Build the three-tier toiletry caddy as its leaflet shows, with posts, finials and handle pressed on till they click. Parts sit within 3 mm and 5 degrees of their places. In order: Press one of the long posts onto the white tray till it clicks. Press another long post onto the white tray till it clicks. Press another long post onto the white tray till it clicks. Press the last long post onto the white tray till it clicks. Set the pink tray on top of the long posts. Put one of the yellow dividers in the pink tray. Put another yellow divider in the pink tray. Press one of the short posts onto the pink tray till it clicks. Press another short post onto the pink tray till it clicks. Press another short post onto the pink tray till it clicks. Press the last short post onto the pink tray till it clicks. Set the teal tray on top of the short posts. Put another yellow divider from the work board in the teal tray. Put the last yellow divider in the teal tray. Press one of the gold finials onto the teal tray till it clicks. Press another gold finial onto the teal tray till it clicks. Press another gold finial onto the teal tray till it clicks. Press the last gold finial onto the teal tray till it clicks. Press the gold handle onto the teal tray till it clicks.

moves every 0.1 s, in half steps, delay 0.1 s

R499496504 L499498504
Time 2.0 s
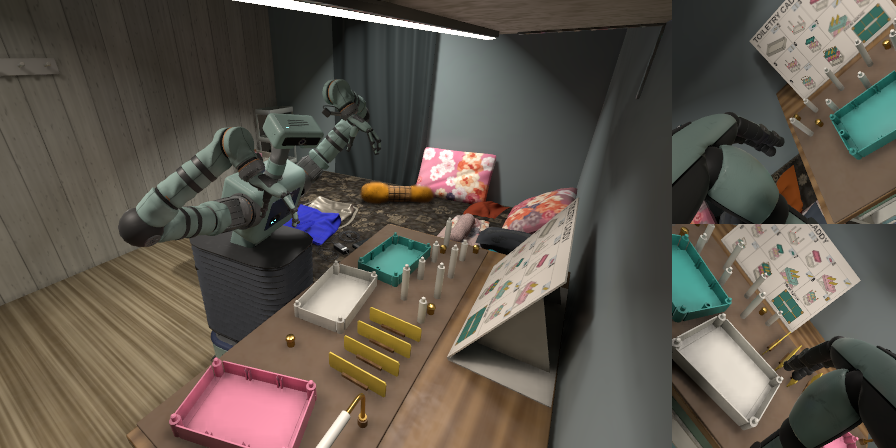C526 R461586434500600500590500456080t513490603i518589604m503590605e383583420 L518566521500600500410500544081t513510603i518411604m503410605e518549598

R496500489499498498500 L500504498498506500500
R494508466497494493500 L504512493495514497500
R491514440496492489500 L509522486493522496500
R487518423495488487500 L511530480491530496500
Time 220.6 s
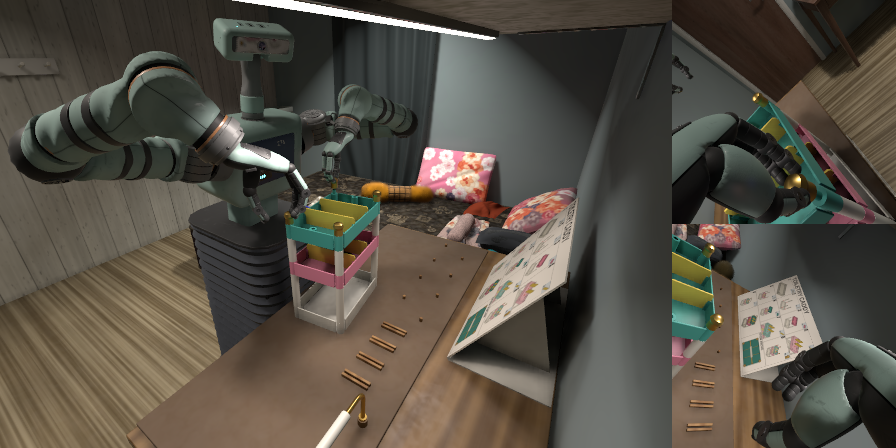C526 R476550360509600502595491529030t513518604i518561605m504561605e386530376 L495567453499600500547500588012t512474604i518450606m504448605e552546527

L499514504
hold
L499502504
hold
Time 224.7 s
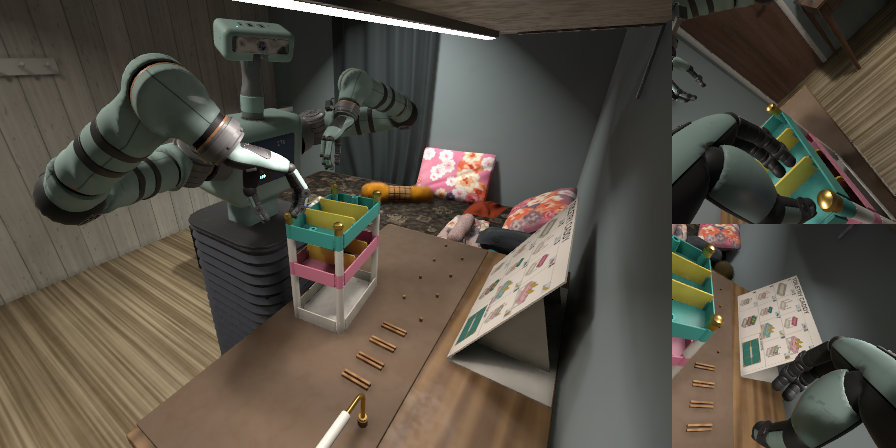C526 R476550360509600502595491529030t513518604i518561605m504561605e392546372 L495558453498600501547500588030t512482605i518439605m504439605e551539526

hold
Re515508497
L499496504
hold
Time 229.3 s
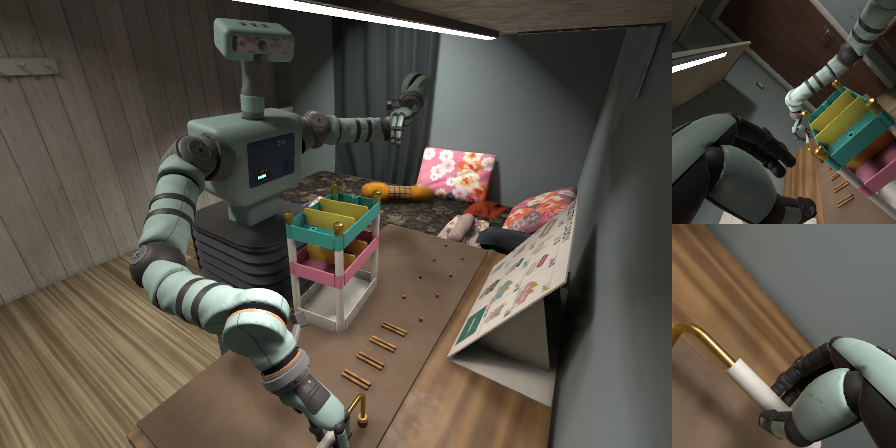C526 R493620320499600500582501442011t513528604i517551605m504552605e415582376 L539550476485593465537538585030t513482605i518439605m504439605e547558570

hold
R500476502
R499452504
R498432508500500498500
R499418512
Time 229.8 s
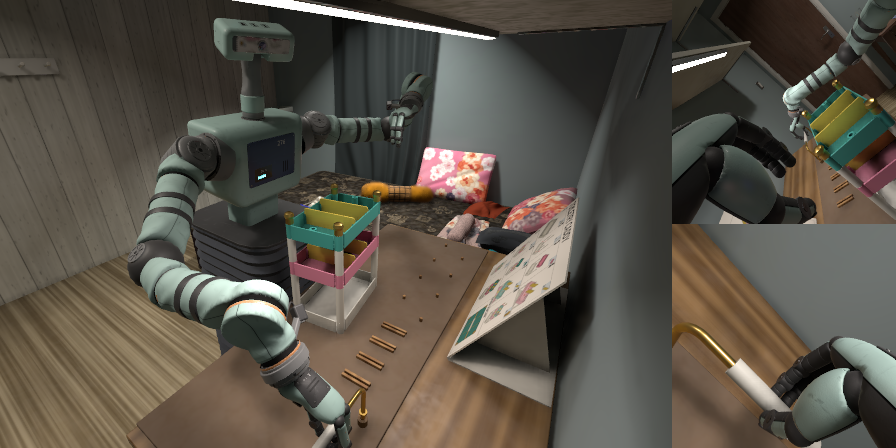C526 R493616320500600500582500442011t512528604i517551605m504552604e414581376 L539550476485593465537538585030t513482605i518439605m504439605e547558570

R499404522500498500500
R499398533500496500500
R500396543500496500500
R500400553
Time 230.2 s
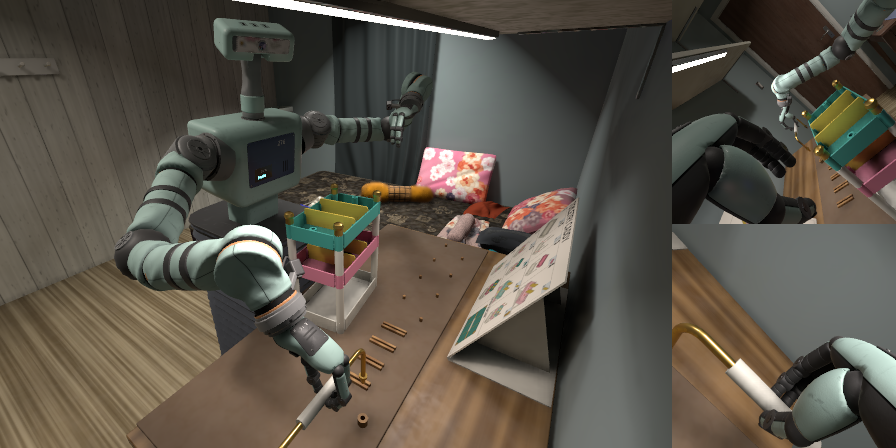C526 R493594326500600500583500444011t512528604i517551605m504552604e412571372 L539550476485593465537538585030t513482605i518439605m504439605e547558570

R501404560500498500500
R501408566502496500500
R502414572502496500500
R502420579
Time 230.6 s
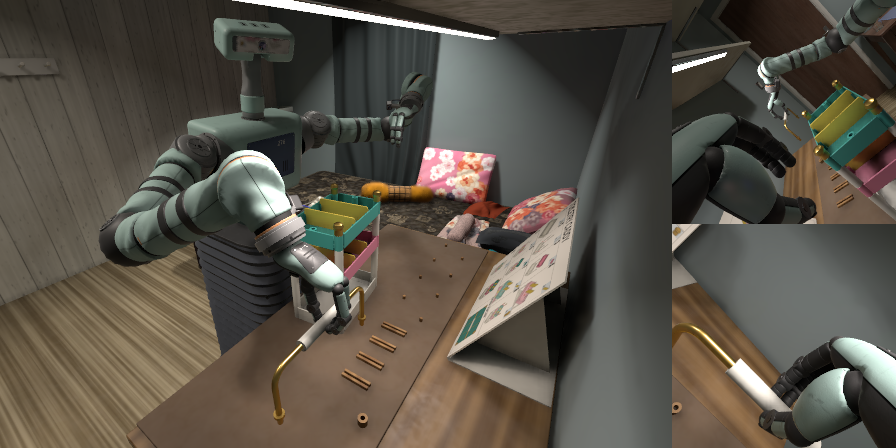C526 R493576337500600500584500445011t512528604i517551605m504552604e411564371 L539550476485593465537538585030t513482605i518439605m504439605e547558570

R503424585502496500500
R503430587
R503436593502496500500
R502442597e518460500
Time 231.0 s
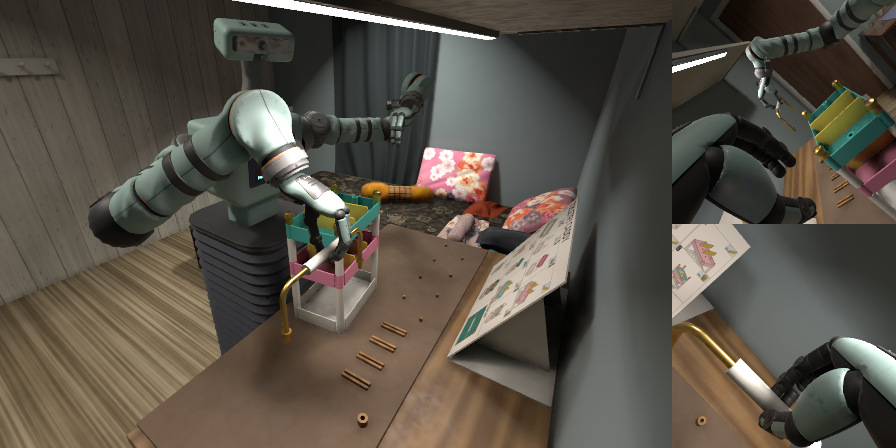C526 R494558357500600499585500447011t512528604i517551605m504552604e411551370 L539550476485593466537538585030t513482605i518439605m504439605e547558570

R504450599502496500500
R505458604
R504464606
R502472609502496500500
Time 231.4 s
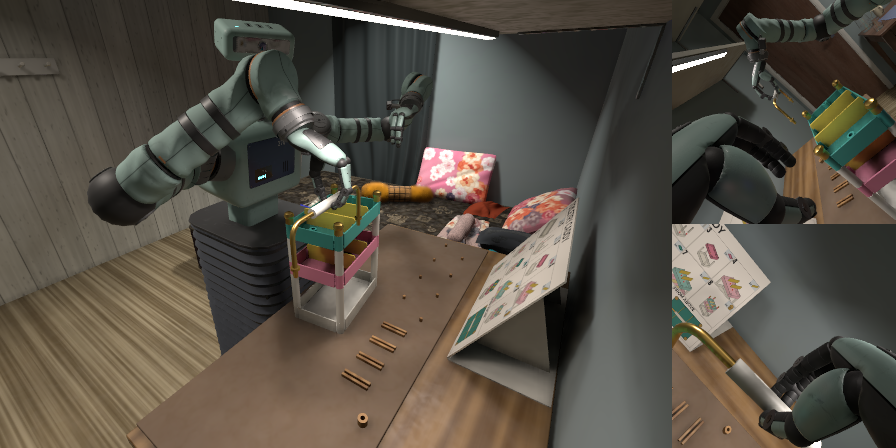C526 R495550376500600499586500449011t512528604i517551605m504552604e414544370 L539550476485593466537538585030t513482605i518439605m504439605e547558570

R501480611
R503488610502496499500e542466512
R505496610e550470514
R503506610502496500500e554468516
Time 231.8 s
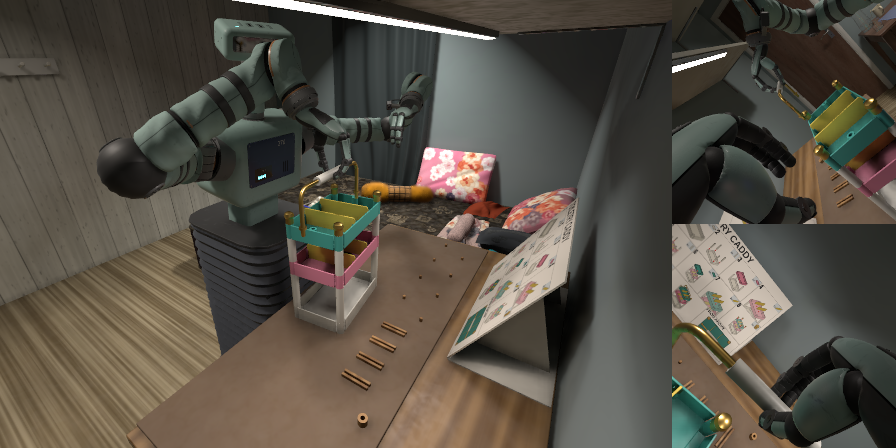C526 R496546399500600499587500451011t512528604i517551605m504552604e421535372 L539550476485593465537538585030t513482605i518439605m504439605e547558570

R503516603e553472520 Le502508492
R502526591502496500500e551482520
R499534557e535502510
R498530526e518512502
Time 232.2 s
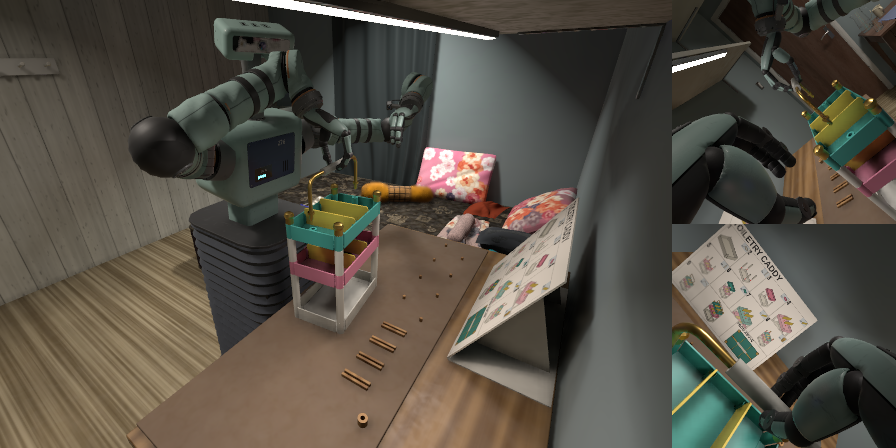C526 R497550421500600500588500453011t512528604i517551605m504552604e432528377 L539550476485593465537538585030t513482605i518439605m504439605e547559569

R498518510e510514500
hold
hold
hold
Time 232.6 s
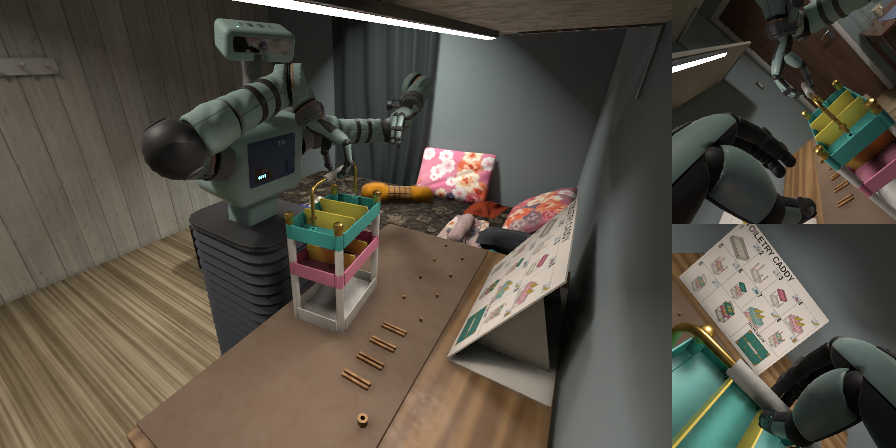C526 R497554425500600500588501453011t512528604i517551605m504552604e434530377 L539550476485593465537538585030t513482605i518439605m504439605e547559569

R497500497
R495504495
R495502497498502500500
L496496499
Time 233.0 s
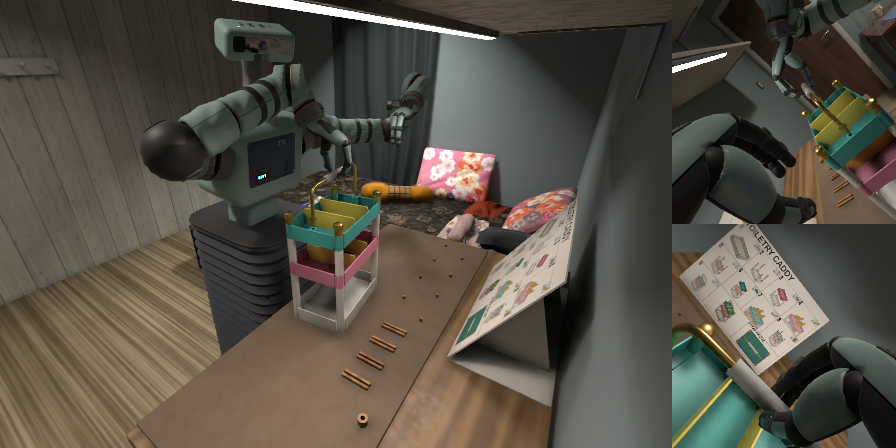C526 R497555424499600500588501453011t512528604i517551605m504552604e434530377 L539550476485593465537538585030t513482605i518439605m504439605e547559569

hold
hold
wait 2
R496498499
hold
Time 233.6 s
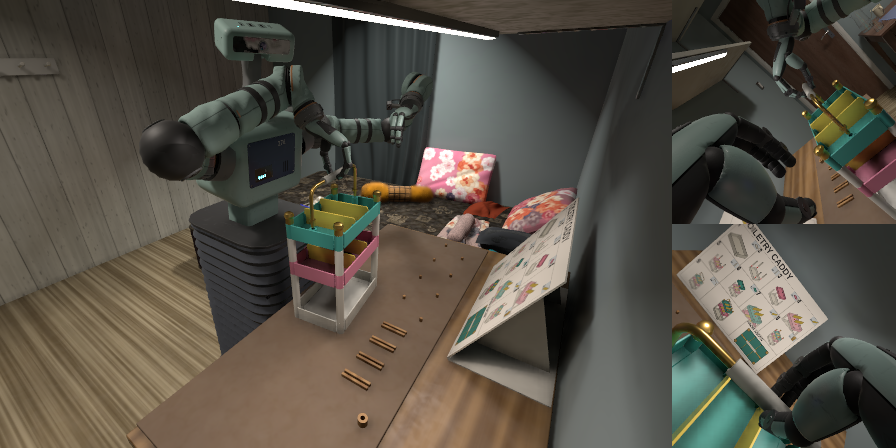C526 R497555424500600500588500453011t512528604i517551605m504552604e434530377 L539550476485593465537538585030t513482605i518439605m504439605e547559569

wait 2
R498498501
R498500501500498500500
R498508501
R498512501
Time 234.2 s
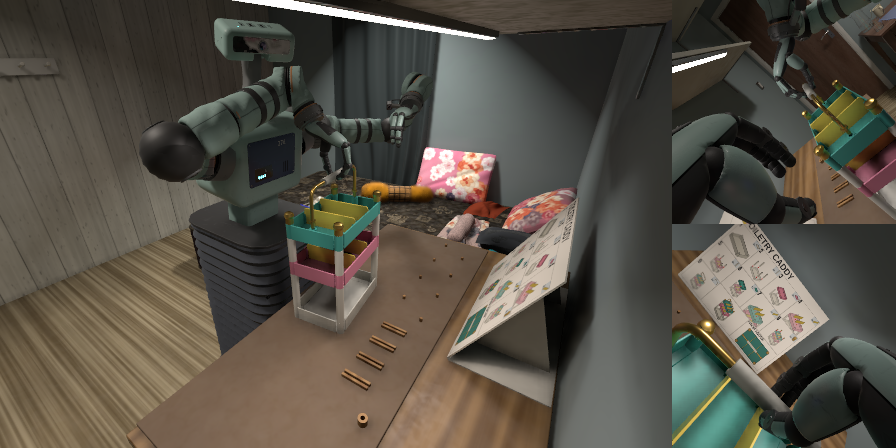C526 R497556424500600500588500453011t512528604i517551605m504552604e434530377 L539550476485593465537538585030t513482605i518439605m504439605e547559569

R498508501
hold
hold
hold
R496502499t501507498i500495499m500498500
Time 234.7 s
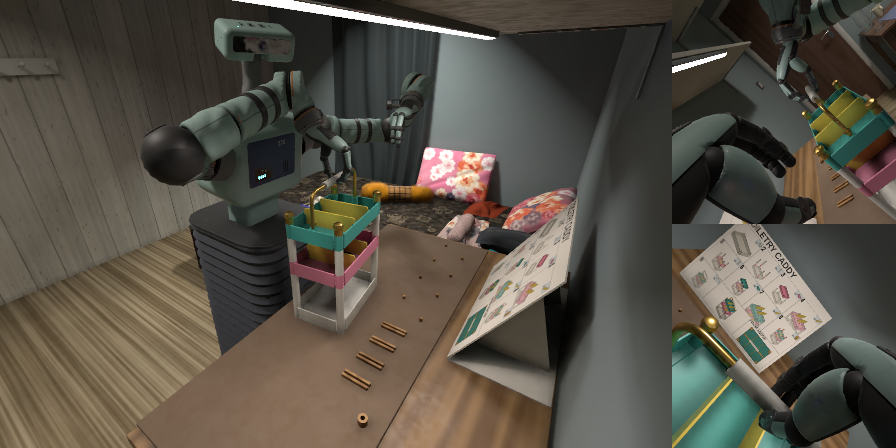C526 R497558424499600500588500453011t512528604i517551605m504552604e434532376 L539550476485593465537538585030t513482605i518439605m504439605e547559569

R496508499t499500500i500499500m500499500
R498506500t500499500i500501500m500501500
R498502500t500499500i500501500m500502500
R498504501t500498500i500502500m500503500
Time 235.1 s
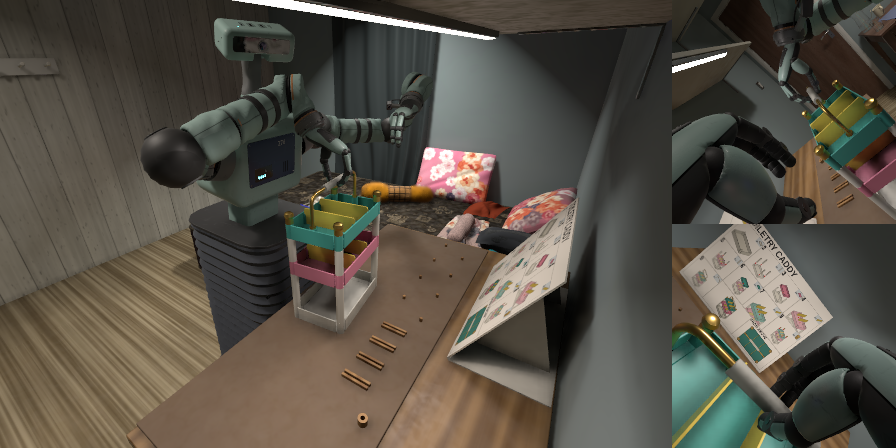C526 R497559424500600499588500453014t512526604i517553605m504553605e434533376 L539550476485593465537538585030t513482605i518439605m504439605e547559569

R496510501t500498500i500503500m500503500
R496520499t500494500i500505500m500504500
R498530500
R498534500m500503500e507534497
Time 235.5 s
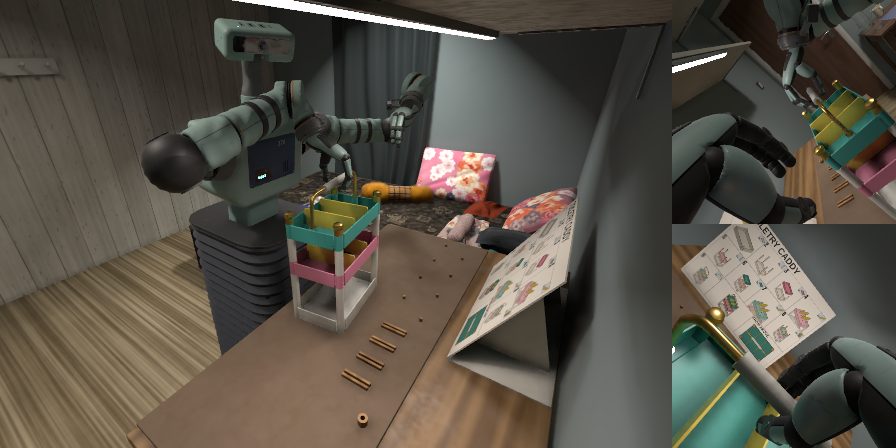C526 R497563424499600500588500453022t512522604i517557605m504557605e434535376 L539550476485593465537538585030t513482605i518439605m504439605e547559569

R498532500i501502500
R496532501
R496532501
R498530500
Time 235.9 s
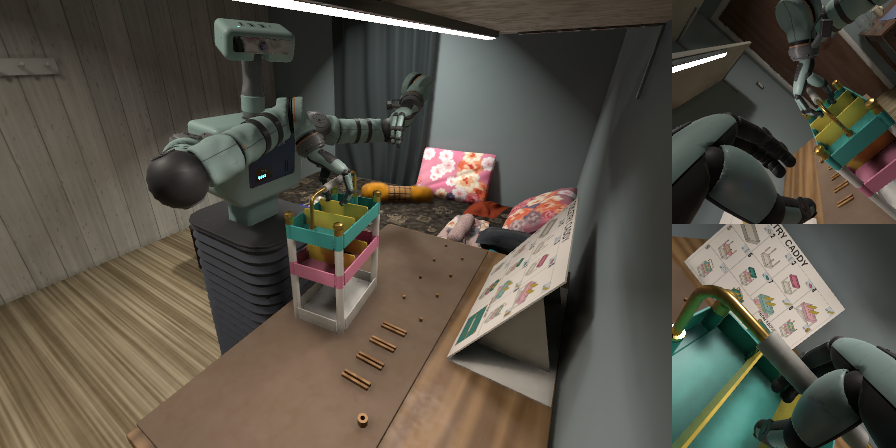C526 R497571424499600500588500453027t512520604i518559605m504559605e434541375 L539550476485593465537538585030t513482605i518439605m504439605e547559569

R498528500
R498526501
R496522501
R496522501501500502500
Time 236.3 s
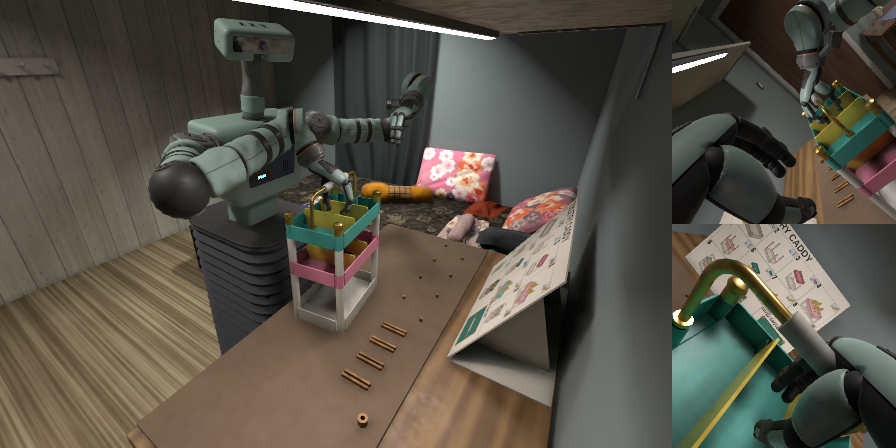C526 R497576424500600499588500453027t512520604i518559605m504559605e434545374 L539550476485593465537538585030t513482605i518439605m504439605e547559569

hold
hold
R496498499t501497500i500503500m500503500e505504503
R496472499t501491500i500508500m500508500e503484503
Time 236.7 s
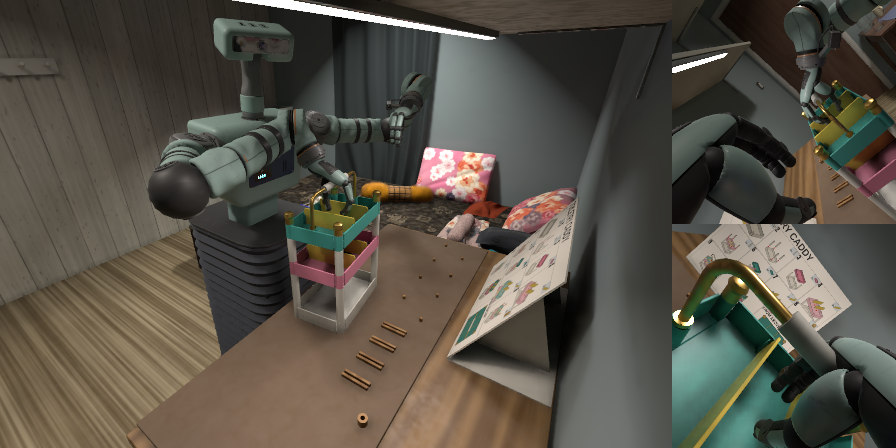C526 R497576424499600500588501453027t512520604i518559605m504559605e434546374 L539550476485593465537538585030t513482605i518439605m504439605e547559569

R498440500t500486500i500513500m500513500e501458504
R496412501m500511500e498438508
R495406503e496436509
R492414500500498498500e490448508
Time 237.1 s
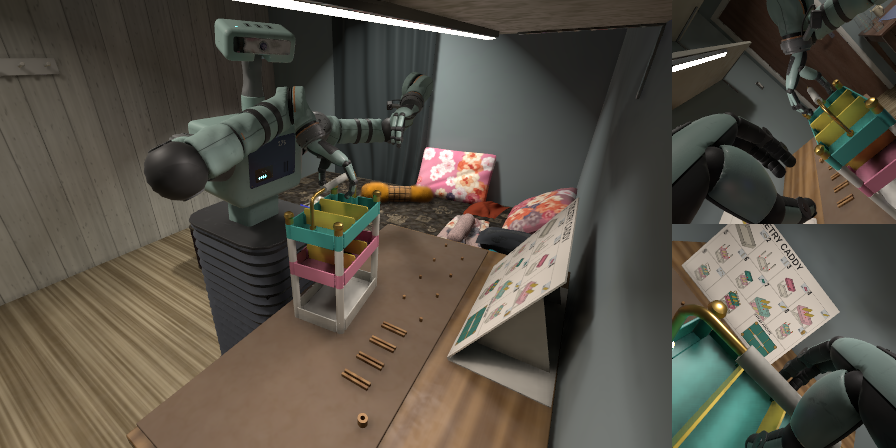C526 R497560424499600500588501453053t512506604i518572605m504572605e434534376 L539550476485593465537538585030t513482605i518439605m504439605e547559569

R475436476499488494500e458494488
R456462449499478487500e423542470
R440484429499472485500e397570468
R432498421499468485500e376584476
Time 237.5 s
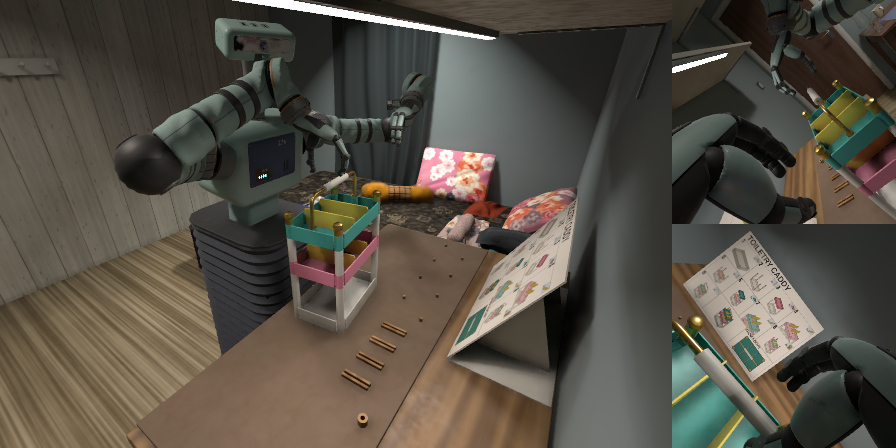C526 R489551415507600500594494467055t512505604i518573605m504573605e418539371 L539550476485593465537538585030t513482605i518439605m504439605e547559569

R430504422498468483500e375592492
R431508425498468483500e388606505
R433514425497468485500e416618518
R435518426497468485500e440622527
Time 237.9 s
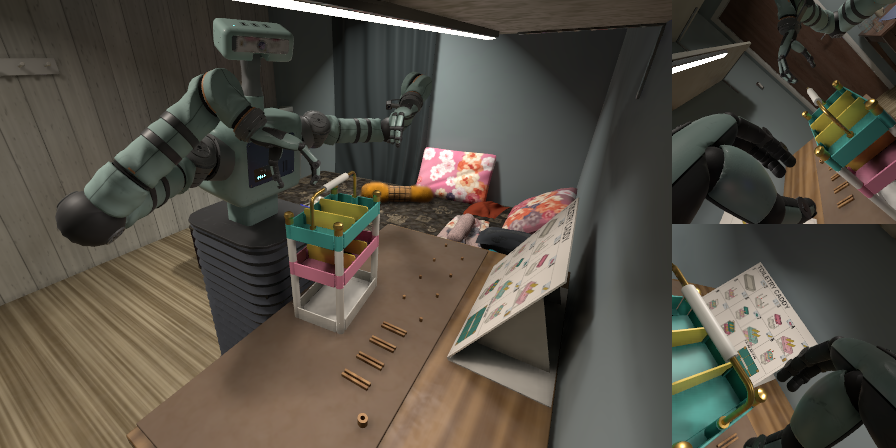C526 R477552400518598502598482488055t512505604i518573605m504573605e398555370 L538550476485593465537538585030t513482605i518439605m504439605e547559569

R436522424497470485500e459614534
R436526424497470485500e475602537
R437530428497470485500e483584537
R440532433497470485500e486562534
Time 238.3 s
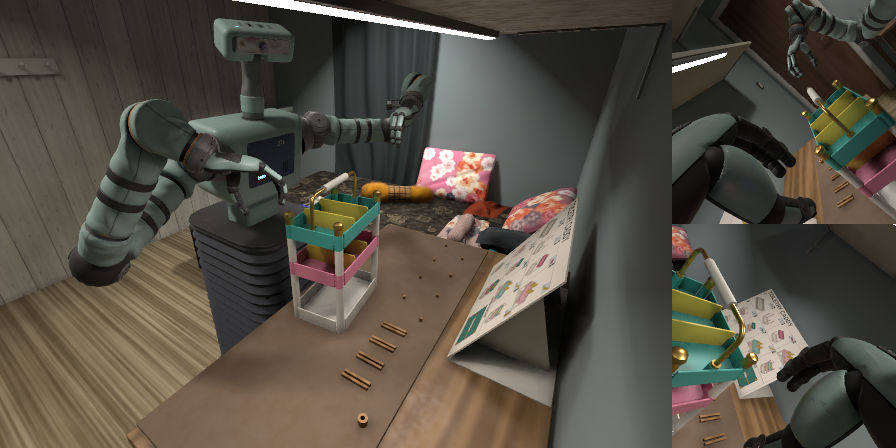C526 R463557383530595506595469511055t512505604i518573605m504573605e388580378 L539550476485593465537538585030t513482605i518439605m504439605e547559569

R454528448498476489500e493540523
R469518466499484494500e497520512
R485510484500492498500
R497502497
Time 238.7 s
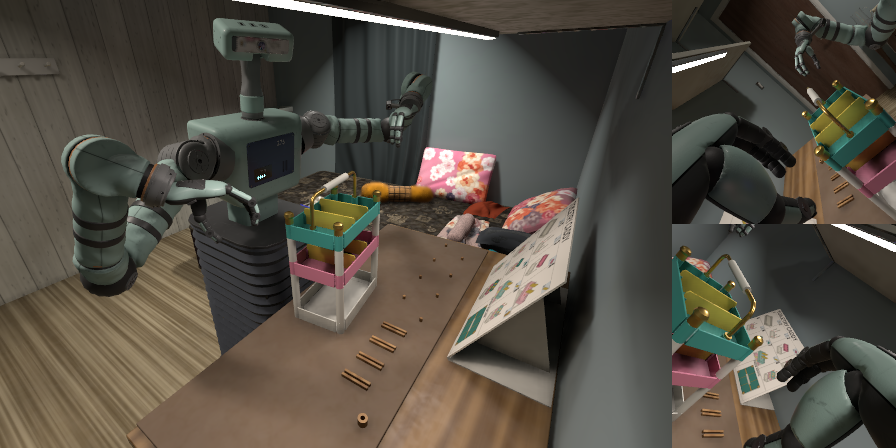C526 R454563373537592511589462526055t512505604i518573605m504573605e386590383 L538550476485593465537538585030t513482605i518439605m504439605e547559569

R500498502
hold
hold
hold
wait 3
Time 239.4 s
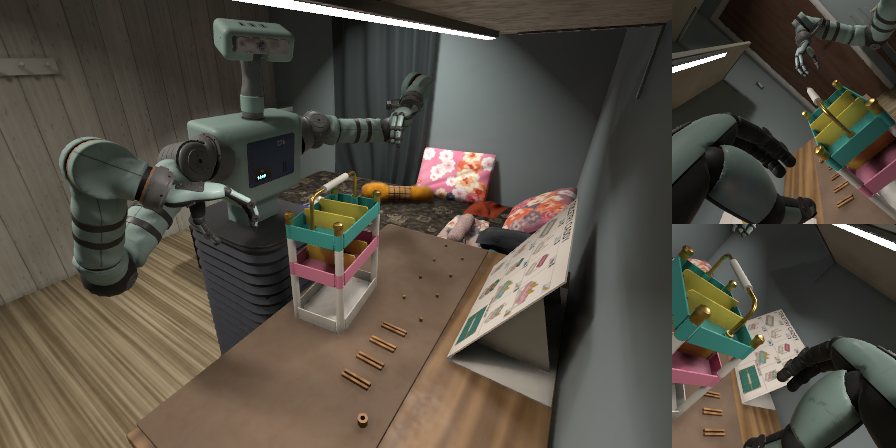C526 R454563372536593511589462526055t512505604i518573605m504573605e385590383 L539550476485593465537538585030t513482605i518439605m504439605e547559569

hold
R500496502
hold
hold
hold
R499498504
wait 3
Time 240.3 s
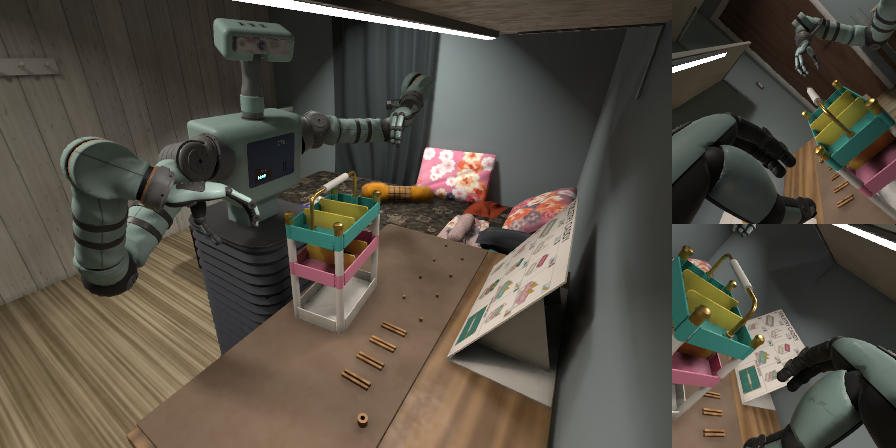C526 R454563373536593511589462526055t512505604i518573605m504573605e386590383 L539550476485593465537538585030t513482605i518439605m504439605e547559569

hold
hold
hold
hold
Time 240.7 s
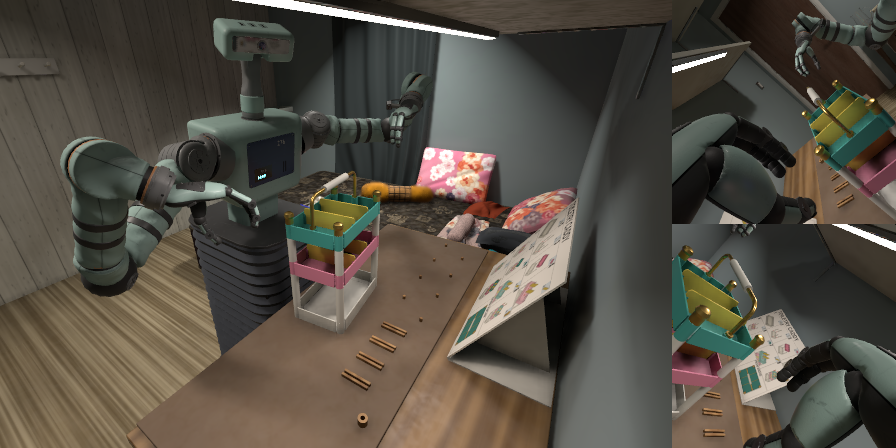C526 R454563373536593511589462526055t512505604i518573605m504573605e386590383 L539550476485593465537538585030t513482605i518439605m504439605e547559569

done
